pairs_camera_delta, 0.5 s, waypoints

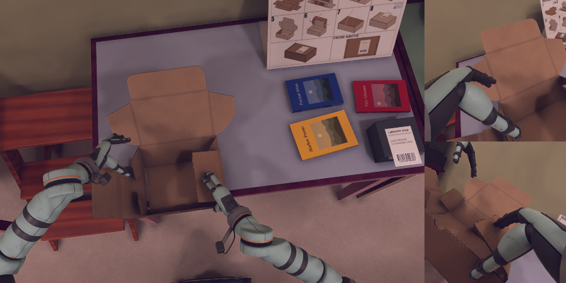R -6 144 997, -40 -2 92, -31 -94 -15, 81, tips 13 -10 103, 17 82 106, 4 90 105. L -226 39 954, 59 21 78, 14 93 -35, 81, tips 13 11 103, 18 -86 105, 3 -89 105. Base. Camera 1084, -3 -31 -95

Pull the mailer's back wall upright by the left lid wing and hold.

R: position x=+0 y=+0 z=+1 rotation rx=-0.2 ry=+0.0 rz=+0.0 thumb thumb_x=+0 thumb_y=+1 thumb_z=+0 index index_x=+0 index_y=-2 index_z=+0 middle middle_x=+0 middle_y=+0 middle_z=+0 | L: position x=-45 y=-35 z=+17 rotation rx=-6.8 ry=+13.7 rz=-14.6 thumb thumb_x=+0 thumb_y=+0 thumb_z=+0 index index_x=+0 index_y=-3 index_z=-1 middle middle_x=+0 middle_y=+0 middle_z=+0 | base forward=+0 left=+0 turn_left=+0.0
